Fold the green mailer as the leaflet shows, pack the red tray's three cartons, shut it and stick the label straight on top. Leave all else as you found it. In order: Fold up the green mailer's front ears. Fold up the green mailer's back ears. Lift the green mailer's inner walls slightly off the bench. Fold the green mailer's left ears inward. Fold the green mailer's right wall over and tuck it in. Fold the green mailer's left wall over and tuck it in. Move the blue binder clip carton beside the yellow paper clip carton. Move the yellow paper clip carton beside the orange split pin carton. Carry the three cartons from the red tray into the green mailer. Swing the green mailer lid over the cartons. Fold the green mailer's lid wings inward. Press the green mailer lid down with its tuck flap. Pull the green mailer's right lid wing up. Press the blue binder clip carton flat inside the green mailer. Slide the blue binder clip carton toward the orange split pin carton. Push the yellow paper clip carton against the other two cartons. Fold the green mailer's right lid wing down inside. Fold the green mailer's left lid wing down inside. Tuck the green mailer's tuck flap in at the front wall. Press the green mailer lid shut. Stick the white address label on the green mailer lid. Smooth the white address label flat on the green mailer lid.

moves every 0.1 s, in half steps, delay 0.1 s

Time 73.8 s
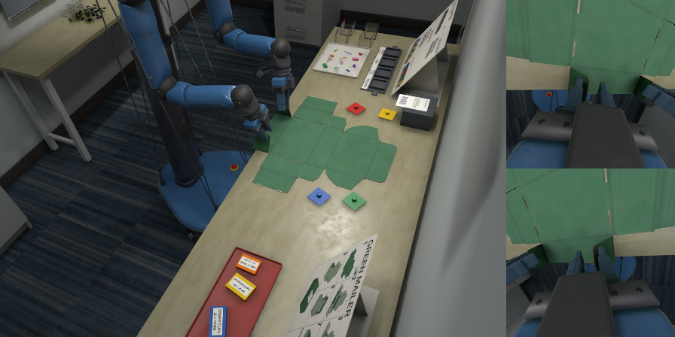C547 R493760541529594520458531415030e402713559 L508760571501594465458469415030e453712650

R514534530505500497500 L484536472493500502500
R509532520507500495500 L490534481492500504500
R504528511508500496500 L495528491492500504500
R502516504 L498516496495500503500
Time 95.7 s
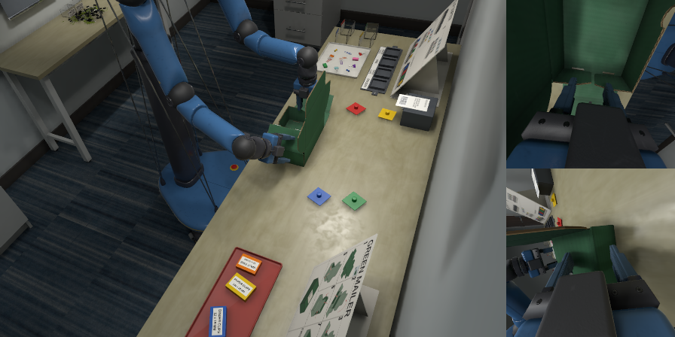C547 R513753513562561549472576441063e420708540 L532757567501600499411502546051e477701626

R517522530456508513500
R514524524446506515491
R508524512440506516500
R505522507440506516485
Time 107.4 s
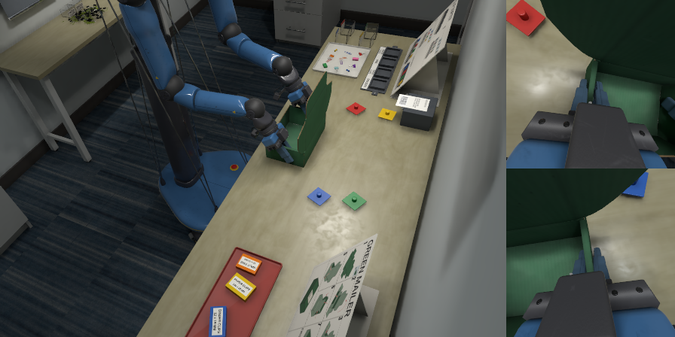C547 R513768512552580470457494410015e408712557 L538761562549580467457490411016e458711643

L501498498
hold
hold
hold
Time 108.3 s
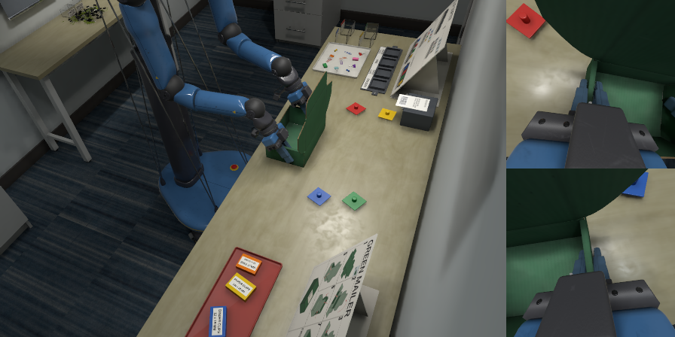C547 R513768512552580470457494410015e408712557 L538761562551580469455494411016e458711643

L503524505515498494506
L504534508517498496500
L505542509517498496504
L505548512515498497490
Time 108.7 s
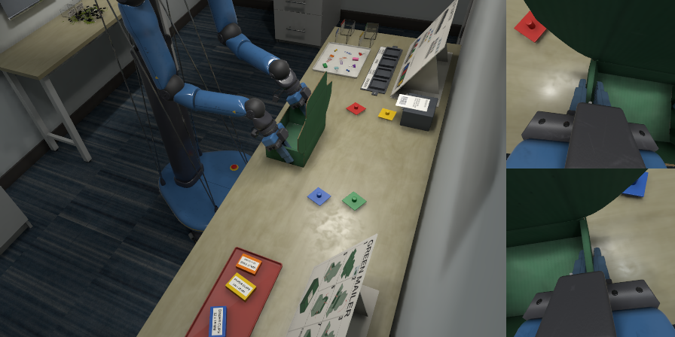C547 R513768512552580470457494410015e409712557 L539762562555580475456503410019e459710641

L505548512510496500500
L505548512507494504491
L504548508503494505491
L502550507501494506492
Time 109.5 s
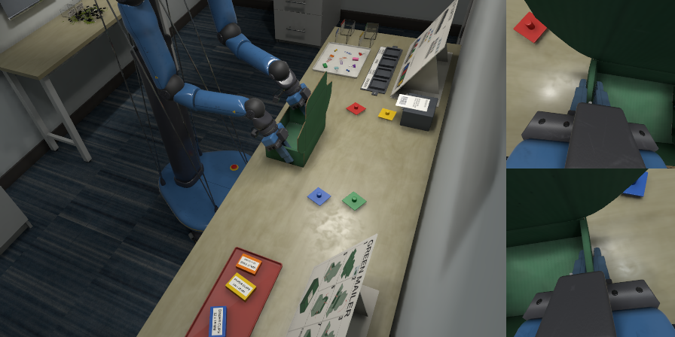C547 R513768512552580470457494410015e409712557 L539762562556579475455504411018e459710640

L506568518517496501490
L506572518515494504491
L506576518
R508508496502500501500 L508508496502500501500
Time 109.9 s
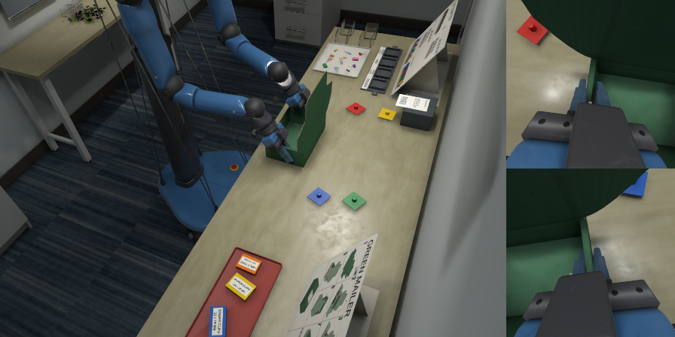C547 R513768513552580470457494410014e410712557 L539762562557578476455505411018e459710640

L509508495502500501500
L509508492507500498497
L500508497
hold
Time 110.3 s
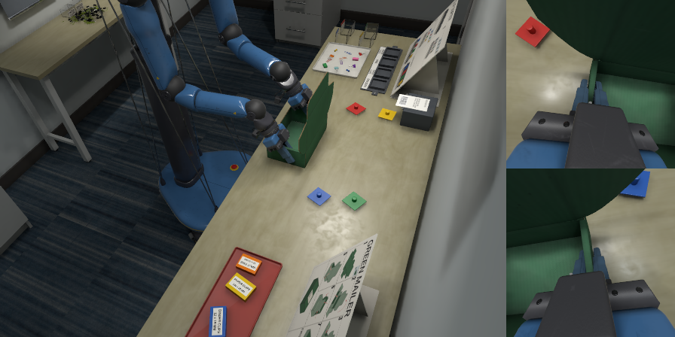C547 R514768512552580472457497410013e409712557 L540762562557578475455505411014e459710640

hold
R505506497 L497506495506498502493
R511506493493502505500 L496506492507498504493
R514506493 L498504490507500504493
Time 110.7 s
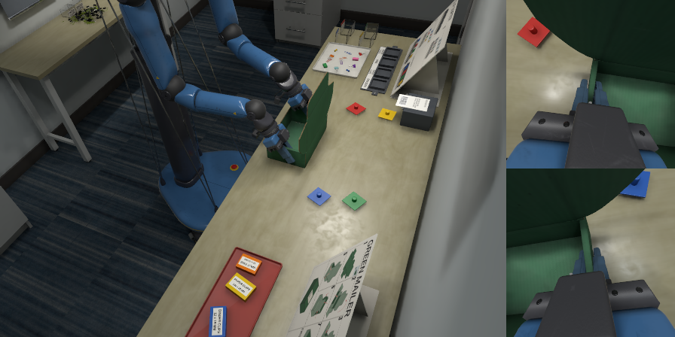C547 R515768511553580472457497410014e410712556 L540762562557579478456507411014e460710639

R514506493493506505500 L496502489506500505500
L493502489499500507500
L492502491495502509500
L491502492492502509500
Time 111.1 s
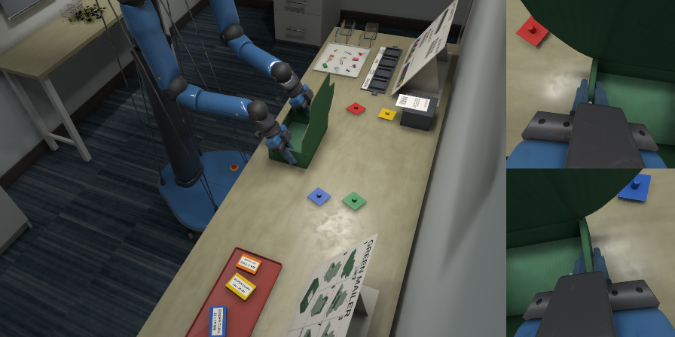C547 R516768510552581473458497410014e412712556 L541762561555580477457504410013e461710638

L489502491490502510500
R506506499 L489502491488502511500
L491502492488502511500
L491502495495502506500
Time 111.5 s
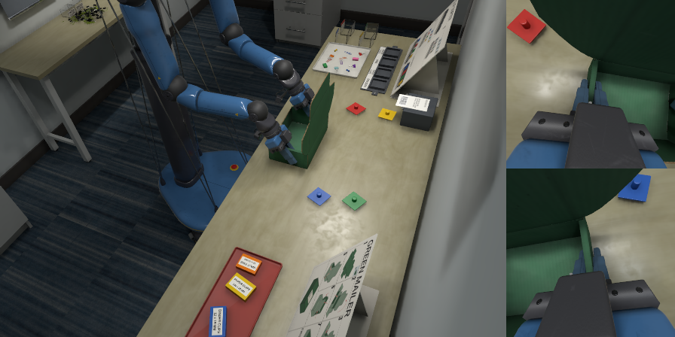C547 R516768510553581473458497409014e412712556 L541762561552580471456495410013e461710640

L493502499504502501500
L493504499508502499500
L494504501508502499500
L493504499506502499500
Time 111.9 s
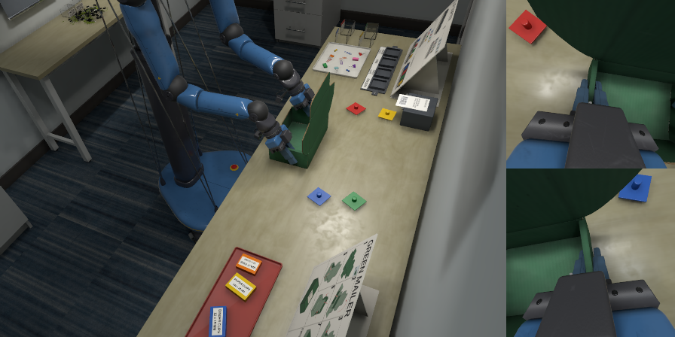C547 R516768510553581473458497409014e412712556 L541762561553581474456499410013e461710639

L494504498
hold
hold
L494506498497502503510
L494510498495502503500
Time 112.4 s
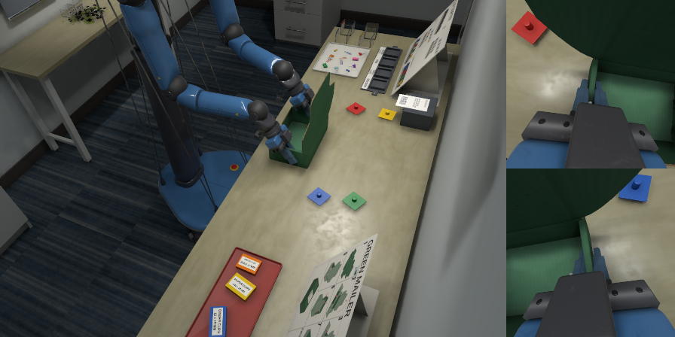C547 R516768511553580473458497409014e412712556 L541762561553581475457501410013e461710639

L493514499499502502500
L494520501506502499500
L500520503511502496500
L502518504512502495490
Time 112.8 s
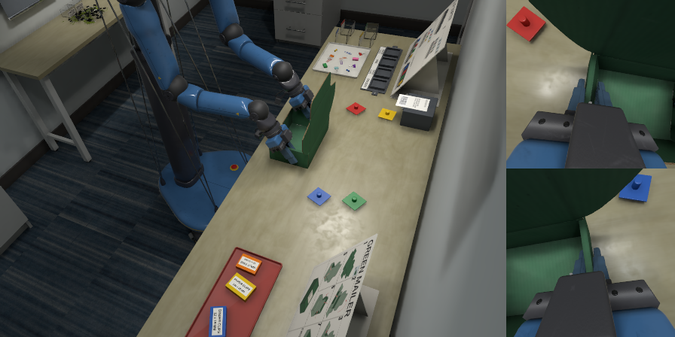C547 R517768511552580472457497410014e412712556 L540764561553581475456501410023e461710639

L503518505509500495490
L503518505508500496490
L502518504
L499518502502500501491
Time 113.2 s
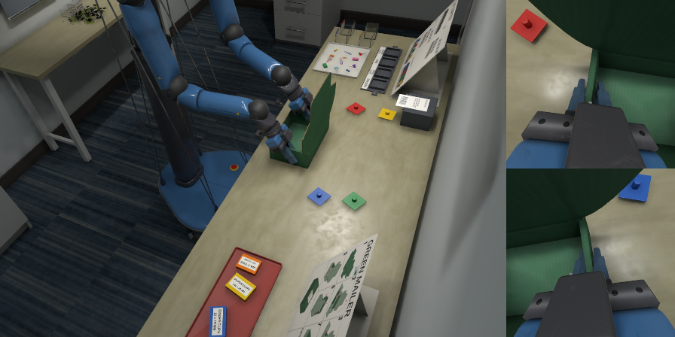C547 R517768511552580472456497410014e412712556 L541766562555581479455507411017e461709638

L497518497496498505492
L497516495492498506492
L498518499502500501492
L500520503512500495505
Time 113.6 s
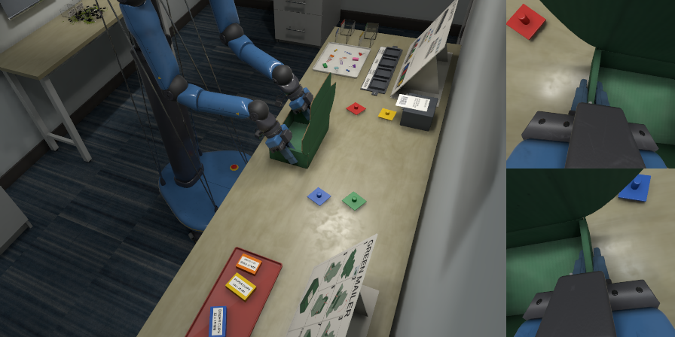C547 R517768511552580472456497410014e412712556 L541767562553581475456502410015e461710639

L502526504515500494508
L503530505515500494500
L502538507
L503542505510498498504
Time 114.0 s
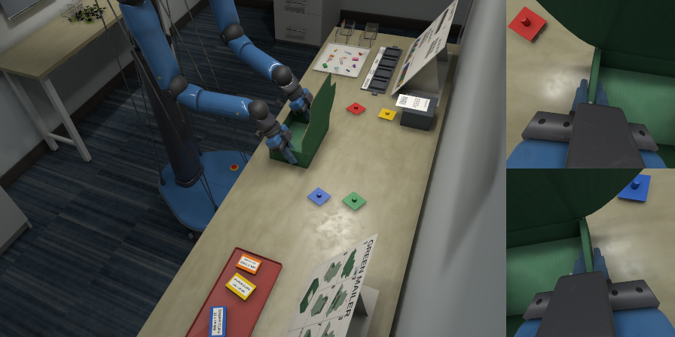C547 R516768511552580472456497410014e412711556 L541768562556581480455508411016e462709637

L501542506
L502544504
hold
L502542507
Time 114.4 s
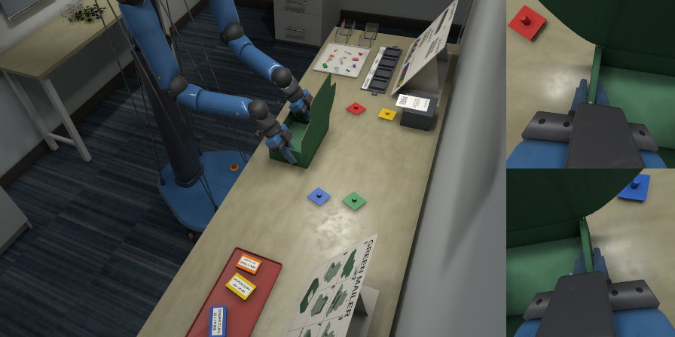C547 R516768511552580472456497410014e413711556 L541769562555581480455508411016e462709637

hold
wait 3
R514512493 L510534500507498498490
R520516491495502503521 L518528494507498498518
R519518490 L516526493
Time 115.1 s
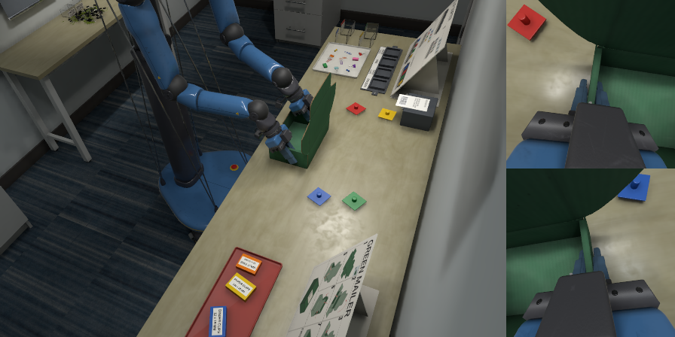C547 R517768511552580472456497410014e413711555 L541769562555581480456508411016e462709636

R515518491 L512526495
hold
L508524499507500495500
hold
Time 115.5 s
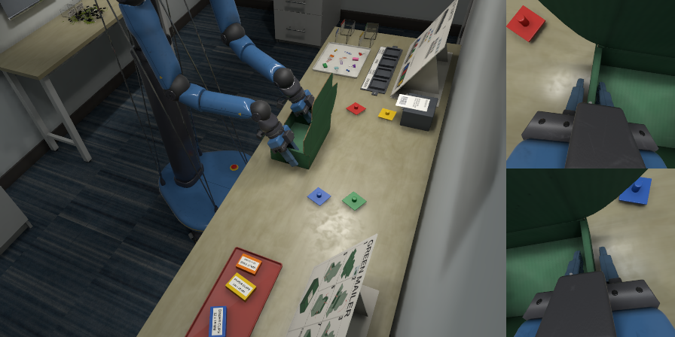C547 R518769510551581471456495410035e415711555 L542769562554582481455509411034e463708635

R507510495 L508520496501498496500
R508492499507502495500 L508502494493498499500
R510466500515502491500 L508480491485498503500
R506436499511502493500 L506450492486498501500
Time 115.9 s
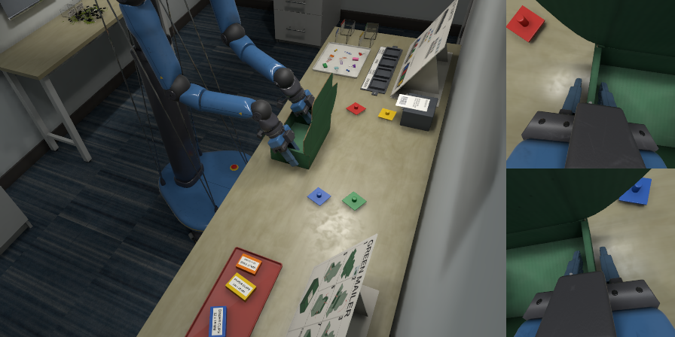C547 R519768510552581472456497410035e415711555 L542769561553582480455508411034e463709636

R495420496505500497509 L498424499492498501504
R475426487504500501500 L488418508492498504500
R453440472505500507528 L479422519488496508520
R431464451505498512500 L460438539478492518500
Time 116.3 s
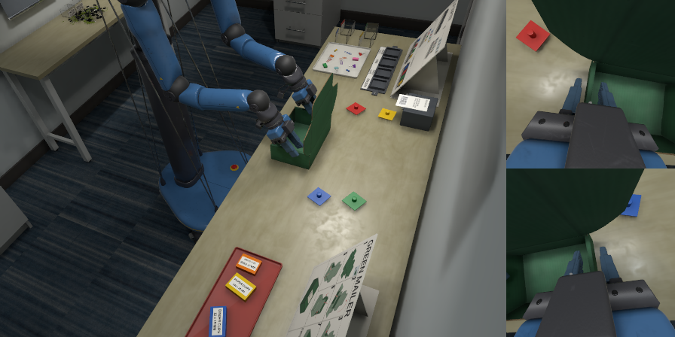C547 R518753508554581477455504411035e413711554 L542755561551582474456499410034e462710638

R413486436507498516540 L442450558467488527530
R401494431509498518537 L434454567460488532500
R398492432508498519535 L430452569459488534503
R398490432508500519500 L427450570459486534500
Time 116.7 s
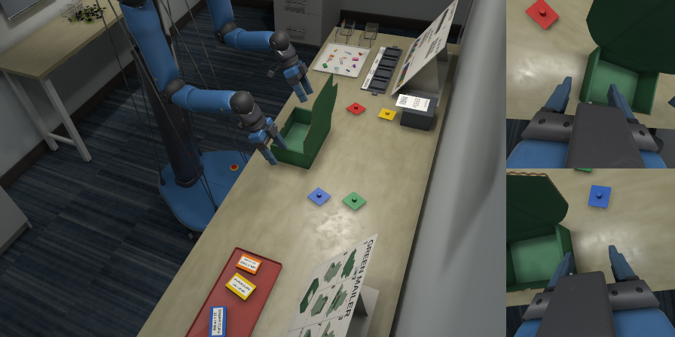C547 R499747496545588483456504410073e410712552 L530742572539582458466471411069e452712652

R400492430509500520500 L434454565463486532500
R400492430510498519500 L460472539476492519500
R407494434509498518500
R443498459505500512500
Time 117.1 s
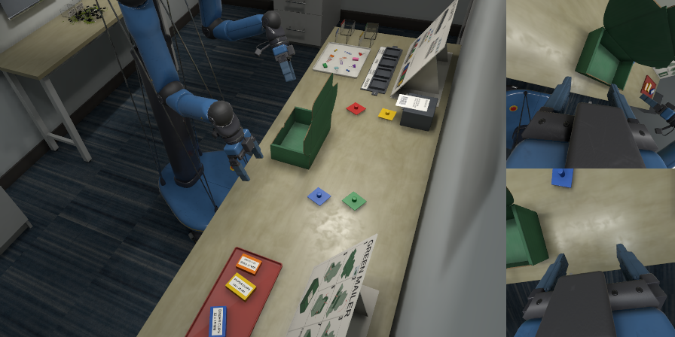C547 R474744479531595490457505410094e410711545 L517732585526576440482443420070e439712663

R481500485
L502500501
hold
hold
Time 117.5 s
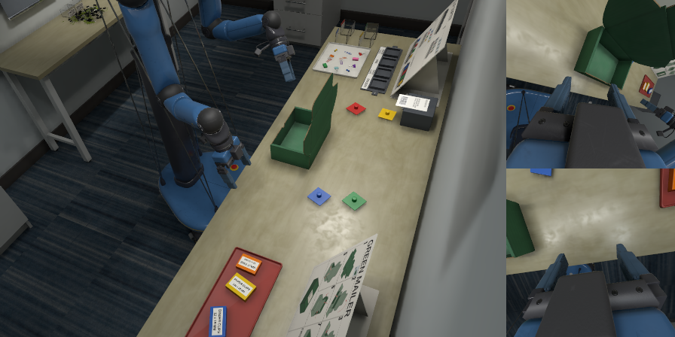C547 R470744475527596492457505410094e410710544 L517733585526576440482443420070e439712663

hold
hold
L499500502
hold
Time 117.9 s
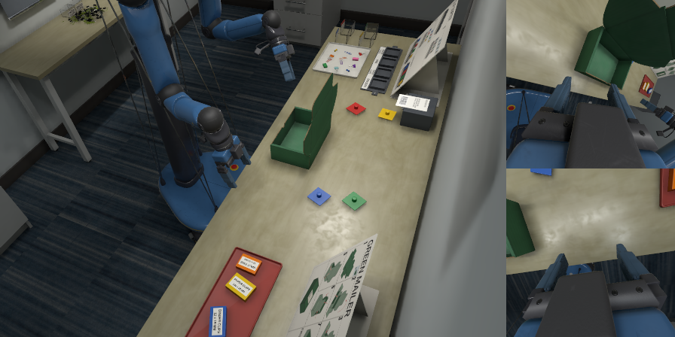C547 R470744475527596491457504410094e410710544 L517733585526576440482443420070e439712663

hold
hold
B501497500
B505490500
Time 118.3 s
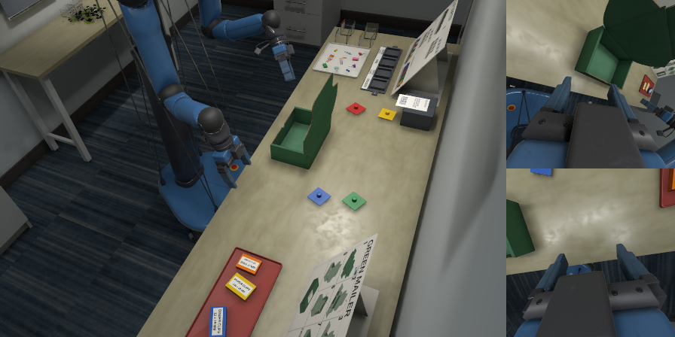C547 R470744475527596491457504410094e410710544 L517733585526576440482443420070e438712663

B511478500
B516467500
R499508489 B520458501
B524451501
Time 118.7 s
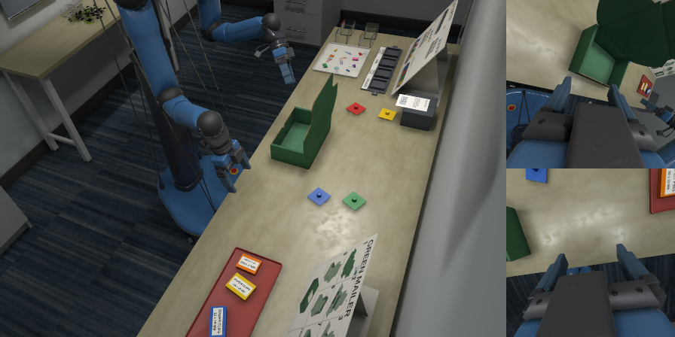C547 R470743467527596491457504410094e410710534 L517732577526575440482442420070e438712653

B526446500
B527444500
B526445501
B525447501
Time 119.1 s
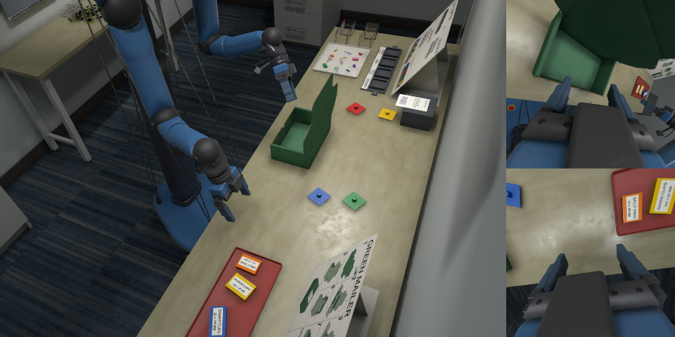C547 R469745440527596492457504410094e410710508 L517733550526576440482443420070e438712627

B523451500
B521458500
B516467500
B511477500
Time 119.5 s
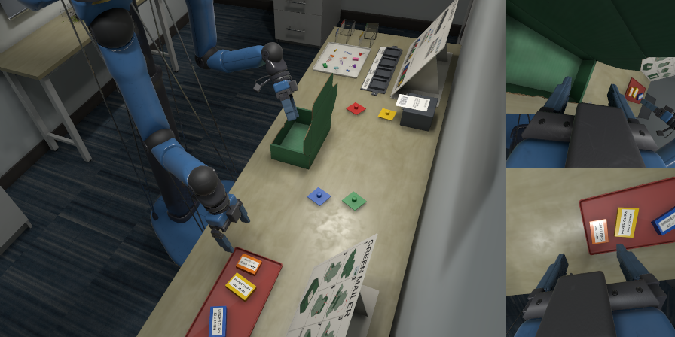C547 R469745413527596492457505410094e410710480 L516733523527576441482443419070e438712599

B506488500
hold
hold
hold
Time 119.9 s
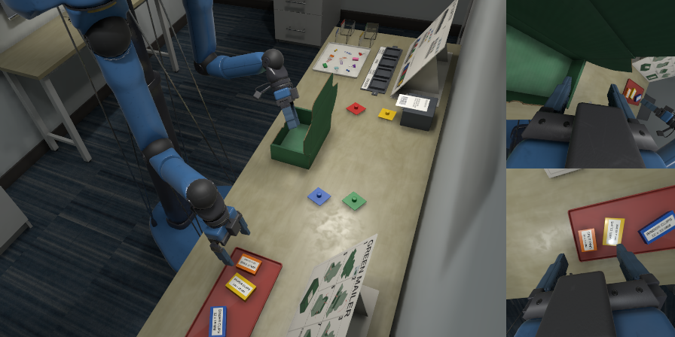C547 R469745408527596492457505410094e409710477 L516733518527576441482443420070e438712596

hold
hold
hold
hold
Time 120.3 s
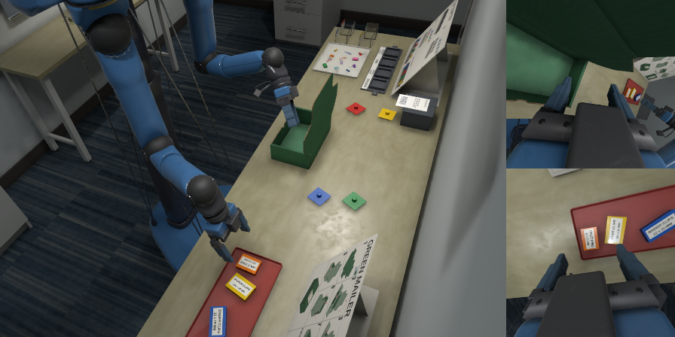C547 R469744409527596491457504410094e410710477 L516733519527576440482443420070e438712596

hold
hold
hold
R486520454500530503497
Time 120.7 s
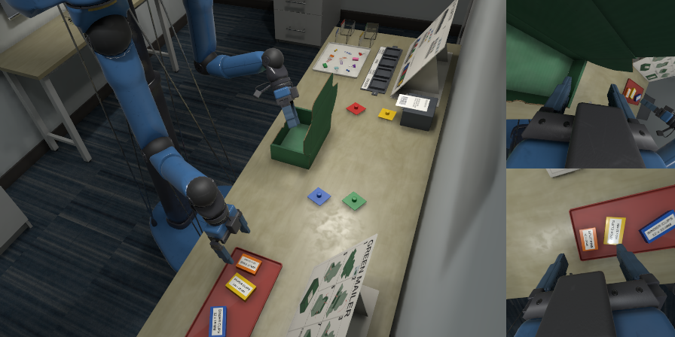C547 R469744408527596491457504410094e410710477 L516733519527576440482443420070e438712596

R472540409500562503500
R466546397500572503500
R466544397499572504500
R465542398499572504497
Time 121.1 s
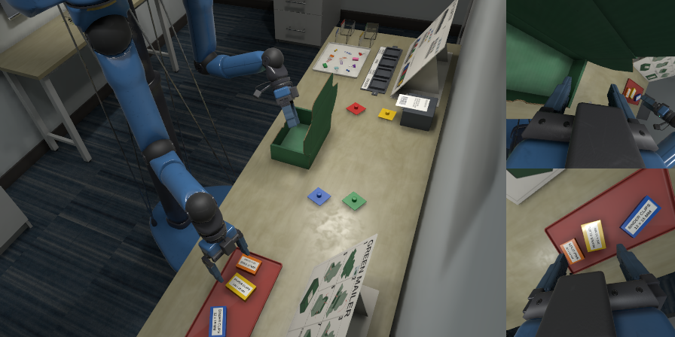C547 R464751393521596483427504431091e412709471 L516733518527576440482443420070e438712596

R464542400499572504500
R466544407499570504497
R469546415500562503500
R480548442500540503497
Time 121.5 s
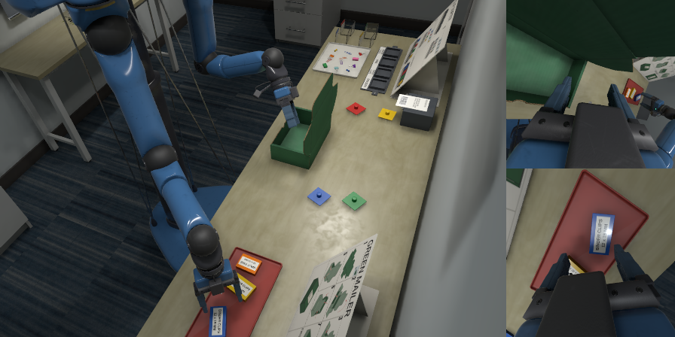C547 R457761371506597476402501479085e417702456 L516733519527576440482443420070e438712596

R489548473499520502500
R495530491497508500497
hold
R499498502500500500497
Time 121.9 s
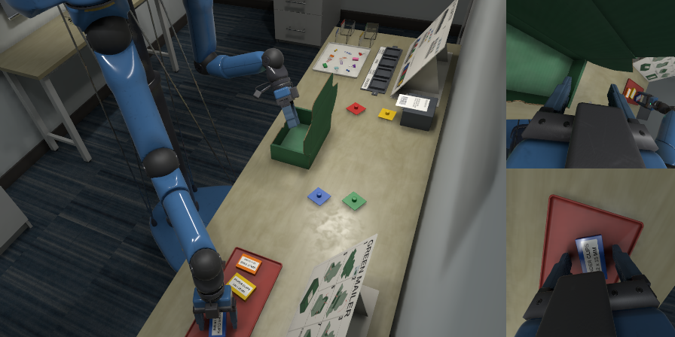C547 R454771363500597475400500498079e420697448 L517733518527576440482443420070e438712596

hold
R500500500500500500497
hold
R500500500500500500497
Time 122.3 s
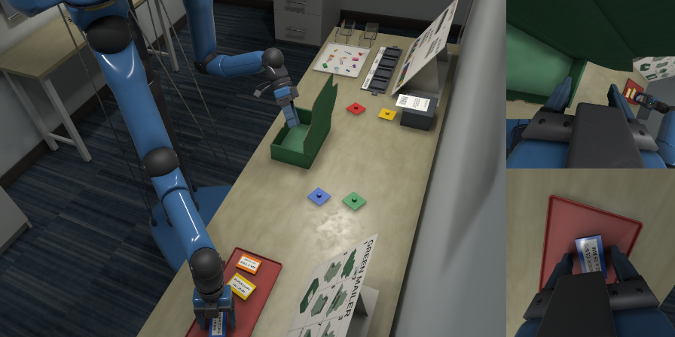C547 R454771363500597476400500498073e420697448 L516733518527576440482443420070e438712596

hold
R500498500500500500497
hold
R500500500500500500497
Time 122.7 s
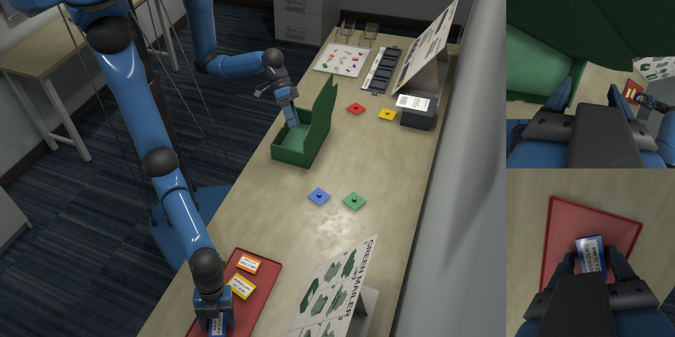C547 R454771363500597476400500498067e420697448 L516733518527576440482443420070e438712596

hold
R500500500500500500497
hold
R500498500500500500497
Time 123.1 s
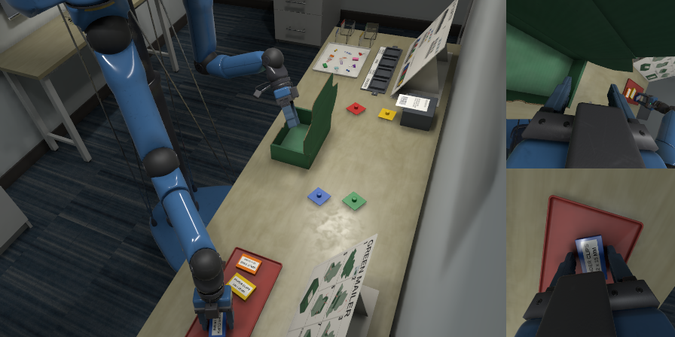C547 R454771363500597476400500498061e420697448 L516733518527576440482443420070e438712596

hold
R500498500500500500497
hold
R500500500500500500497
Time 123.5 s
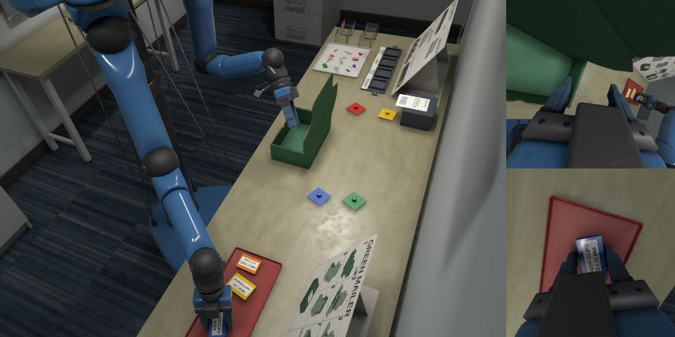C547 R454771363500597476400500498055e420697448 L516733518527576440482443420070e438712596

hold
R500500500500500500497
hold
R500500500500500500497
